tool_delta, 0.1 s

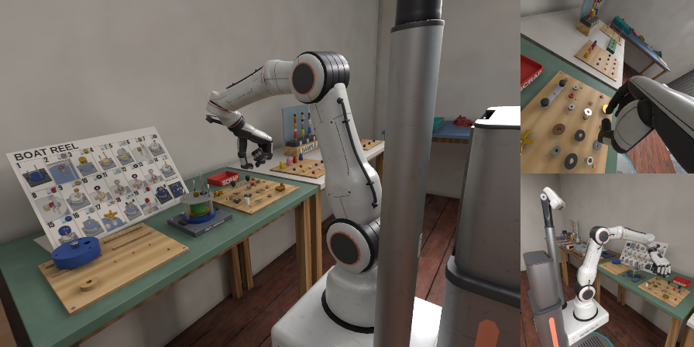R -44 310 1051, 0 100 1, 76 -1 65, 3, tips 24 49 155, 26 85 157, 9 62 106, -14 57 94, -31 55 85. Base. Camera 426, -2 30 95, 100 8 0

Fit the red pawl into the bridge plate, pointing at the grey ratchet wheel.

R502548521499499517501t500500500i499500500m500500500r500500500l500500500 B500500500
